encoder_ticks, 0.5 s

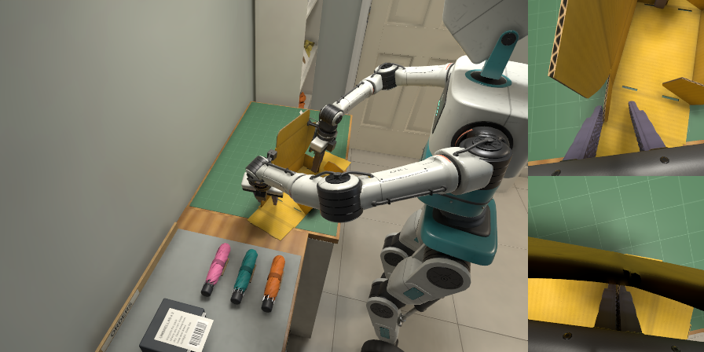R joints 71 20 -93 88 66 -79 79, 480 -66 16, 11 -2 -99, -15 -99 0, 2. L joints 82 43 -107 72 116 -51 -60, 561 202 42, 10 -44 -89, -98 -22 -1, 44. Torso joints 383. Base. Camera 215 923 851, 34 -67 -66, -89 -46 1
2861,2280,986,3047,2802,1154,2952,2,2982,2534,833,2873,3365,1470,1365,44,383,0,0,2048

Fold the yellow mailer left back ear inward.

2855,2276,982,3036,2804,1160,2940,4,3111,2551,653,3146,3000,1635,2183,44,381,0,0,2048
